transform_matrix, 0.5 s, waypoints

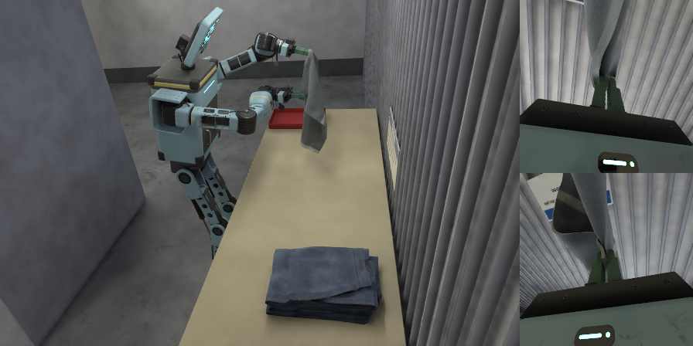R 568 62 404, 99 -16 1, 16 99 0, 6. L 595 62 613, 97 -4 -26, 5 100 2, 5. Base. Camera 782 -1735 1127, -22 81 -54, 97 20 -10
right matrix: 0.014 0.162 0.987 0.568 0.000 0.987 -0.162 0.062 -1.000 0.002 0.014 0.404; gripper: 0.006
left matrix: -0.257 0.048 0.965 0.595 0.028 0.999 -0.042 0.062 -0.966 0.017 -0.258 0.613; gripper: 0.005
base: 0.000 0.000 0.000

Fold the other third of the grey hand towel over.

right matrix: 0.009 0.153 0.988 0.566 -0.036 0.988 -0.153 0.053 -0.999 -0.034 0.014 0.407; gripper: 0.002
left matrix: -0.257 0.048 0.965 0.595 0.027 0.999 -0.042 0.062 -0.966 0.016 -0.258 0.613; gripper: 0.007
